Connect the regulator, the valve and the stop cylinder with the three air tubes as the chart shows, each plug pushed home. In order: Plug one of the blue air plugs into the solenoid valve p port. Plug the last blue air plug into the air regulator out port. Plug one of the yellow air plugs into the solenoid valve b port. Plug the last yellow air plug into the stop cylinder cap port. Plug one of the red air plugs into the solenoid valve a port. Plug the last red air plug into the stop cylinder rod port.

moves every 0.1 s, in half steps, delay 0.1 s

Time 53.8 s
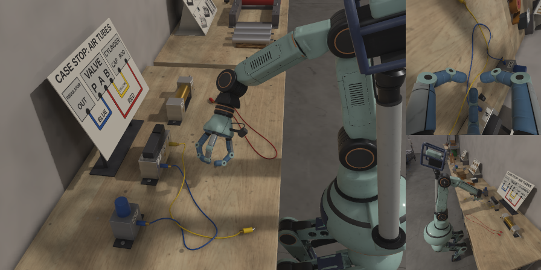C538 R491691455474573437414453481028t500478633i519511633m481511632e582605477

R516500456515428508500
R514500456512430507500
R514500456512430507500
R515498454512428507500
R517498451512428505500
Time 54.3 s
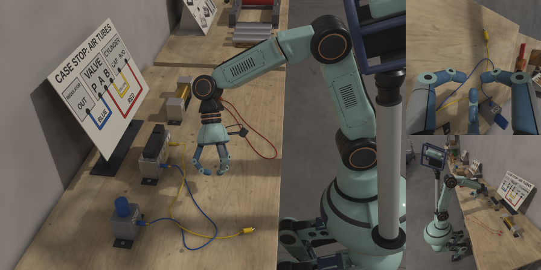C538 R496691442511581443451455425028t500478633i519511633m481511632e570608477

R517500451511428503500
R517502451511428503500
R518502449511430501500
R521506446510430499500
R521514444511432497500
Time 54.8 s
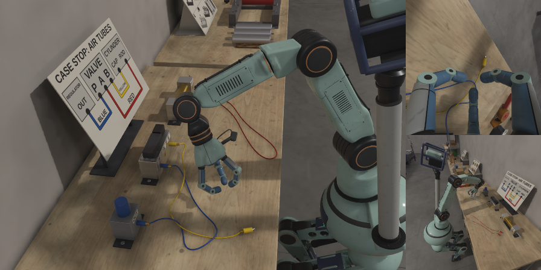C538 R503692428542587475518465408028t500478633i519511633m481511632e558615468

R521524444512434492500
R521532446514438490500
R519542452513448488500
R514548462511460486500
R508544477507478489500
